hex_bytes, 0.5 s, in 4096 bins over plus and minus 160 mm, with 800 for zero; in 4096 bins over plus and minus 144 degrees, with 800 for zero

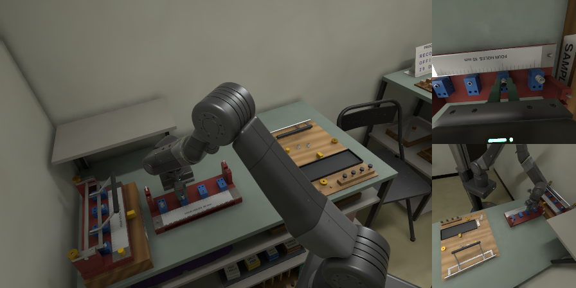R -205 773 664, 0 100 0, -93 0 -36, 13. Base. Camera 851, -6 63 77, 99 10 0

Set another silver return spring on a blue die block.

7E77E77FE800800800FFF800800800
